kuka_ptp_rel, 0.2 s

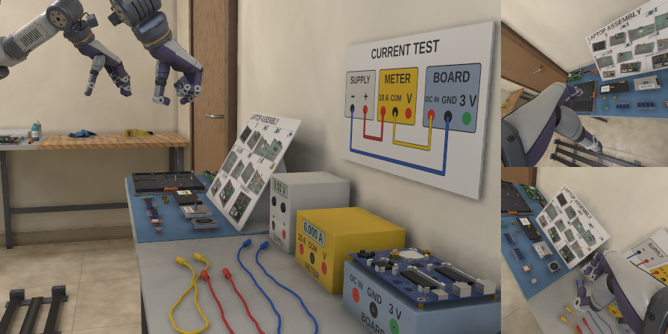R joints -21 124 20 132 72 -45 77, 471 -259 1101, 2 9 -100, 100 -4 2, 16, tips 17 24 107, 17 66 108, 6 44 74, -10 40 67, -21 39 60. L joints 81 40 -63 116 57 -98 65, 544 136 1127, 0 0 -100, -100 0 0, 96, tips 15 12 123, 21 -106 124, 4 -106 125, -13 -107 122, -28 -104 102. Torso joints 738. Base. Camera -143 -1071 1138, 71 69 -16, 70 -71 1

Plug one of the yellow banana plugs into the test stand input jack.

R: PTP_REL {A1 -1.88, A2 -6.79, A3 -4.41, A4 1.75, A5 -9.72, A6 0.71, A7 3.28}
R: GRIP(9.0)
R: SET_thumb({thumb_x 0.2, thumb_y 3.2, thumb_z -0.7})
R: SET_index({index_x -0.5, index_y 0.0, index_z 0.4})
